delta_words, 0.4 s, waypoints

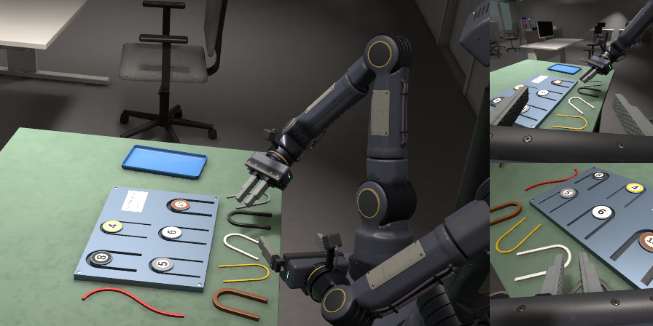R 76 907 1491, -57 53 -62, -73 1 68, 19. L 154 772 1124, -35 7 94, 94 10 34, 110. Camera 989, 4 48 88, 100 -8 0

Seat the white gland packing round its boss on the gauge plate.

R left 26 down 32 near 36 tipaway 6 ccw 9 tipright 4 L right 0 tipaway 0
